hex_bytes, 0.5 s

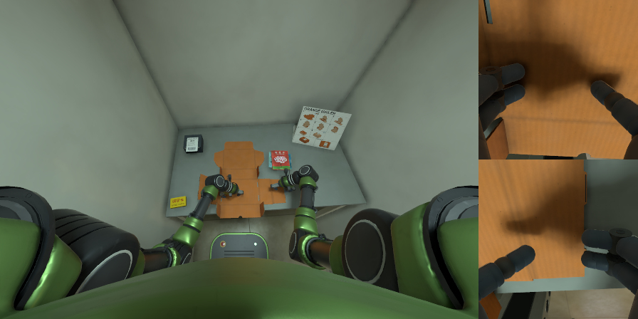R 251 931 325, -7 100 0, 100 7 0, 42, tips 0 -30 130, 12 29 131, -12 29 131. L -47 948 297, 0 100 3, 100 0 1, 66, tips 0 42 141, 12 -41 142, -12 -41 142. Base. Head 0 60. Camera 1744, 0 87 50, 100 0 0

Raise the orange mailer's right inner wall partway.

80380D809800800800A8B8008008008008008008008008007FE8058018008008007AC80080080C800800800800800800800800800800800
